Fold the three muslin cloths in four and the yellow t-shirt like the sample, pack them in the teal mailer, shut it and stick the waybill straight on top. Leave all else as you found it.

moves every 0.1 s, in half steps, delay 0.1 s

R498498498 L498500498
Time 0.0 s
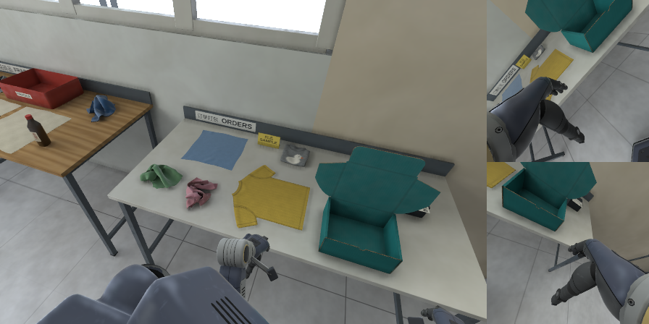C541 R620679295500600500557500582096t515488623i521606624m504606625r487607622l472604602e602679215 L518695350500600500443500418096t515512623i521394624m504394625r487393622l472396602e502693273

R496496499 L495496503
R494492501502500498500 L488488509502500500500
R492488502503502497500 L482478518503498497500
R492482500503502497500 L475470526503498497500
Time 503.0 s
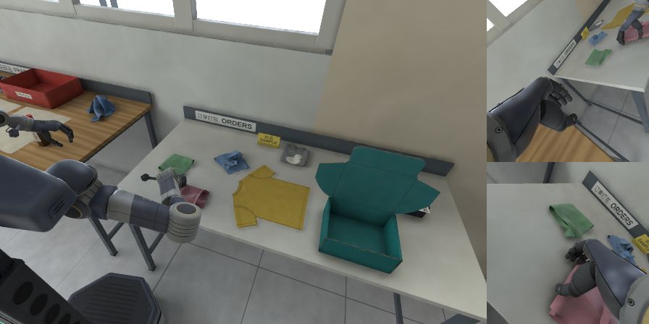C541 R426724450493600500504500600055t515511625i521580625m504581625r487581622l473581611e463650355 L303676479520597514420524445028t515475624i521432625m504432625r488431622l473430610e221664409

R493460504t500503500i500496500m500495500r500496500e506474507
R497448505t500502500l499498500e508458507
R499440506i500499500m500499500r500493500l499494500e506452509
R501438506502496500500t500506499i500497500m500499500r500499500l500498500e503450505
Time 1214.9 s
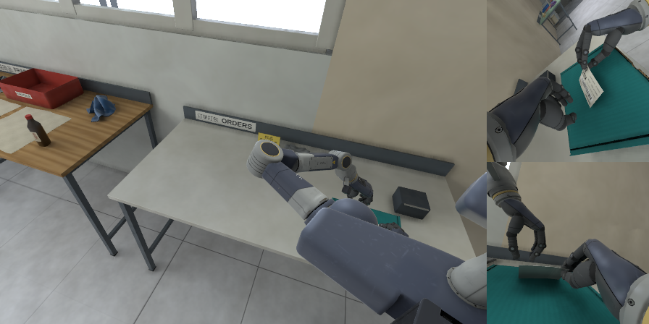C541 R636692383511550586551423538000t516538623i521548625m505550625r487547622l473549609e648713261 L621690408506600504402505521022t515472624i521435626m504435625r487434622l473432609e521620393

R498506492 L512506473
R499508494 L511508475e503504505
R499508494 L509510476e506512507
R499506494 L509512476e506508507
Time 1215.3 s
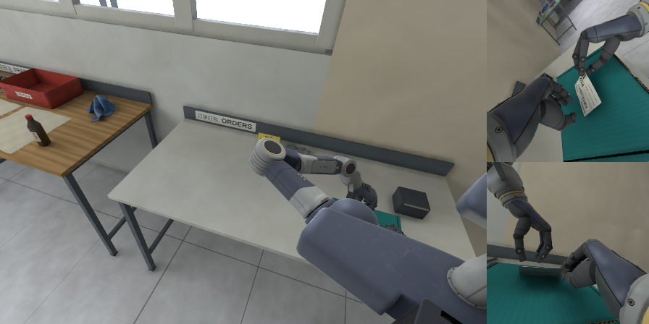C541 R636694383511550586551423538000t516538623i521548625m505550625r487547622l473549609e648713260 L623692403506600504402505521022t515472624i521435626m504435625r487434622l473432609e522620394

R499506494 L509514477
R499504494 L506514482
R499502496t501509497m500497499 L504510489
hold
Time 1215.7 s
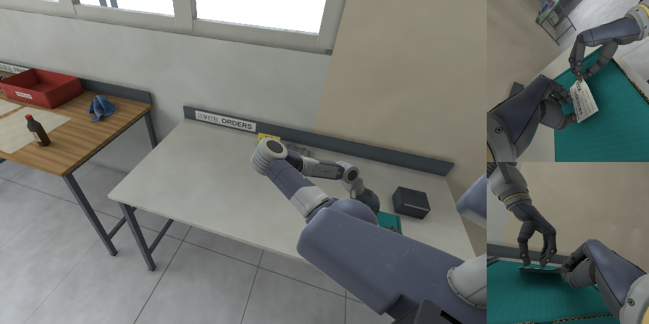C541 R636695382511550586551423538000t516538623i521548625m504550625r487547622l473549609e648713259 L624695399506600504402505521022t515472624i521435626m504435625r487434622l473432609e524621396

L501500496
R501500496
hold
R502498498
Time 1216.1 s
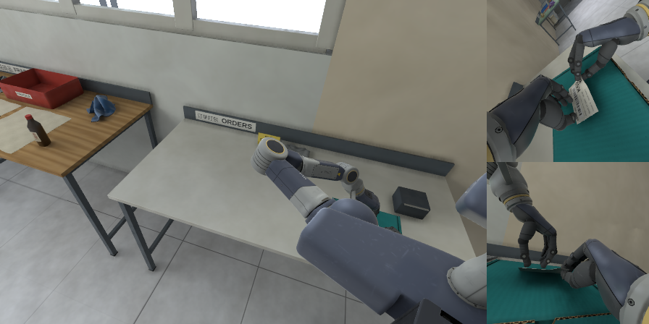C541 R636696382511550586551423538000t516538623i521548625m504550625r487547622l473549609e648713259 L624696399506600504402505521022t515472624i521435626m504435625r487434622l473432609e524621396

L500500498
L499502496
L499506494
L499508494
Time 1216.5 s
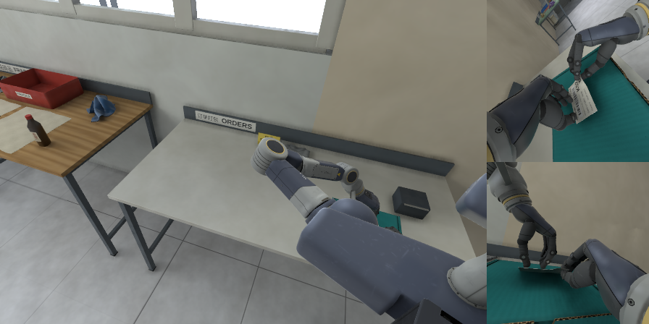C541 R636695382511550586551423538000t516538623i521548625m504550625r487547622l473549609e648713259 L624697399506600504402505521022t515472624i521435626m504435625r487434622l473432609e524621396

L499510494
L499508494
L499506494
L499504496
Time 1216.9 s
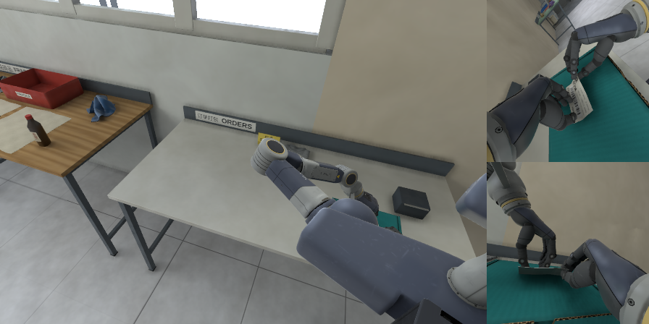C541 R636695382511550586551423538000t516538624i521548625m504550625r487547622l473549609e648713259 L624698398506600504402505521022t515472624i521435626m504435625r487434622l473432609e524621396

hold
hold
L500502498
L500504498
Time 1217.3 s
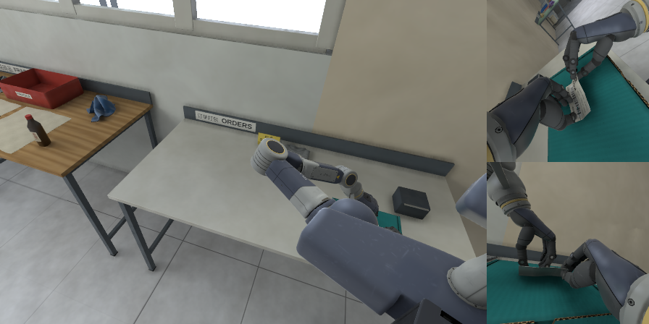C541 R636695382511550586551423538000t516538624i521548625m504550625r487547622l473549609e648713259 L624699398506600504402505521021t515472624i521435626m504435625r487434622l473432609e524621396

hold
L502504498
Li500499499
hold
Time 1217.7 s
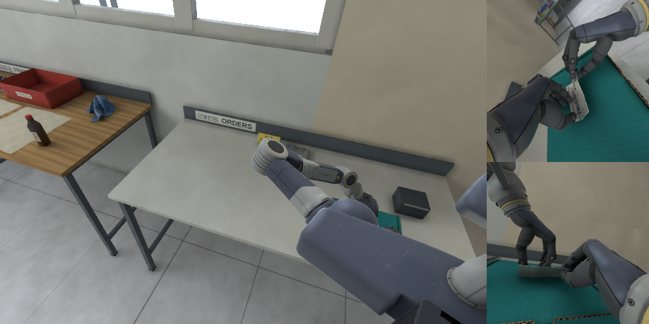C541 R636695382511550586551423538000t516538624i521548625m504550625r487547622l473549609e648713259 L624699398506600504402505521021t515472624i521435625m504435625r487434622l473432609e524621396

L500502498i500499500
hold
Lt500499500i500499500
L500504498t500495499i500501500m500501500
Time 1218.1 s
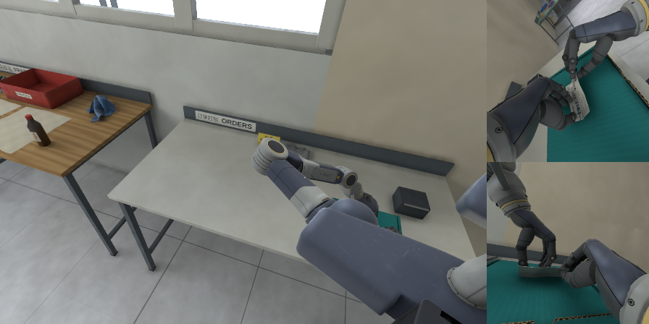C541 R636695382511550586551423538000t516538624i521548625m504550625r487547622l473549609e648713259 L624699398506600504402505521021t515471624i521434625m504435625r487434622l473432609e524621396

Lt500492498i500503499m500502499
L499506496
Lt500495499
Lt500499500i499500500
